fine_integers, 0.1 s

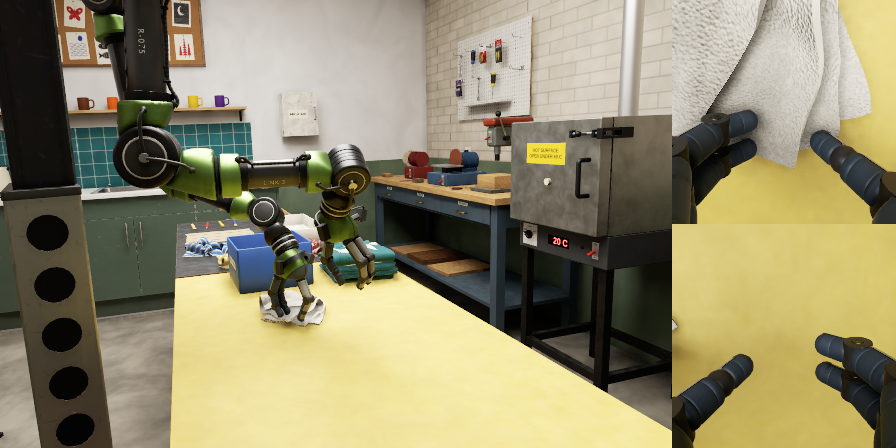R 403 -264 941, 24 -5 -97, 28 -95 12, 45, tips 0 -31 146, 12 31 146, -12 30 147. L 350 -77 827, -1 4 -100, 36 -93 -4, 38, tips 0 28 145, 12 -27 146, -12 -27 146. Base. Camera -110 -1109 1227, 49 86 -17, 86 -50 -4
40283,-26422,94146,30019,4513,3498,4460,0,-3130,14552,1151,3051,14645,-1152,3030,14673,35038,-7739,82666,-30522,-5646,68,3804,0,2794,14511,1152,-2726,14636,-1151,-2714,14637,0,0,0

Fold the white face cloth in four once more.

40294,-26405,94153,30016,4514,3494,4482,0,-3158,14552,1152,3081,14649,-1152,3051,14665,35010,-7683,82502,-30525,-5644,73,3418,0,2494,14511,1152,-2321,14635,-1152,-2311,14636,0,-4,1
